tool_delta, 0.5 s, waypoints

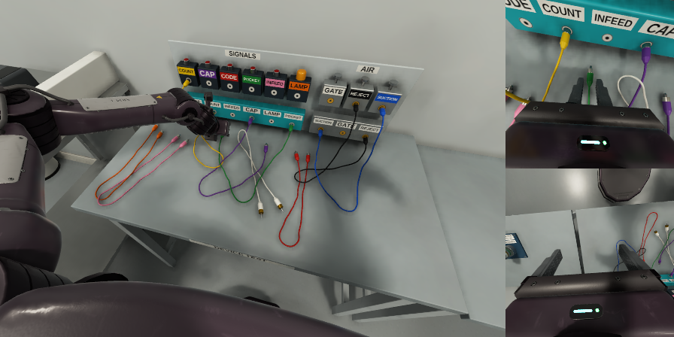R 442 202 112, 0 100 0, -97 0 24, 110. L -125 539 598, 11 77 63, 99 0 -16, 23. Base. Head 14 52. Camera 583, 0 79 61, 100 0 0

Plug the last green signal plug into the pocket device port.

R500500500 L500501536500500500500 B500500500 E500500
